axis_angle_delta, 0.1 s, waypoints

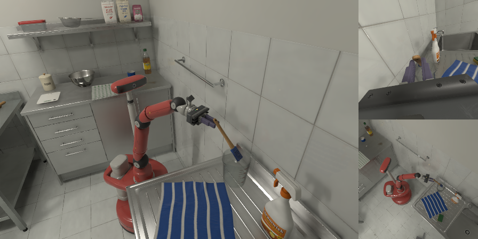R 639 -142 1158, 93 -33 -12, -34 -94 -1, 17. Camera 822 -875 1641, -37 77 -52, 91 41 -5

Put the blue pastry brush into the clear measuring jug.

position: 1.2 -0.3 -1.5; rotation: 0.29 0.96 0.00 4.8; gripper: 0.0
